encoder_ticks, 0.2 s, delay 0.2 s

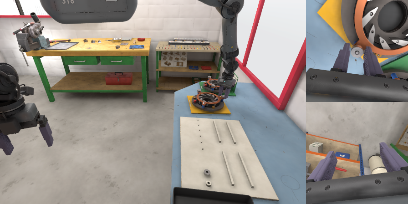R joints 65 56 -95 126 -76 -26 157, 307 -243 259, 0 0 -100, 0 100 0, 94. L joints 12 76 -125 57 23 17 -145, -28 723 76, 0 0 -100, -94 -33 0, 32. Torso joints 618. Base. Camera 753 -5 613, -82 25 -52, 30 95 -1
2782,2687,971,3477,1178,1748,3833,94,2183,2918,631,2700,2306,2240,394,32,618,0,0,2048

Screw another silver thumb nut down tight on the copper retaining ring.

2783,2687,971,3477,1178,1748,3833,94,2094,2931,772,2706,2257,2255,913,32,618,0,0,2048
